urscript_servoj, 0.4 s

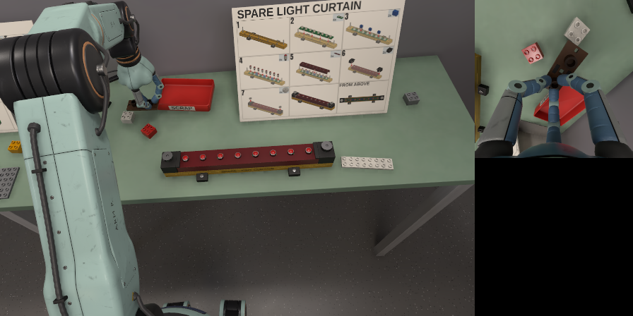R joints -8 38 73 -1 61 12, 580 84 76, 0 1 -100, 100 -5 -1, 12, tips 0 -13 146, 13 7 146, -13 7 146. Torso joints 253. Base. Camera -29 -196 722, 53 5 -85, -3 -100 -7
servoj([-0.1390, 0.6599, 1.2729, -0.0177, 1.0579, 0.2009])
rq_move(233)
set_thumb([0.000, -0.013, 0.146])
set_index([0.013, 0.007, 0.146])
set_middle([-0.013, 0.007, 0.146])
set_torso([0.253])
set_base([0.000, 0.000, 0.0000])

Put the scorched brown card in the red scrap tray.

servoj([-0.0165, 0.8032, 1.0089, -0.0003, 1.1727, 0.1291])
rq_move(255)
set_thumb([0.000, -0.006, 0.143])
set_index([0.005, 0.003, 0.142])
set_middle([-0.004, 0.003, 0.142])
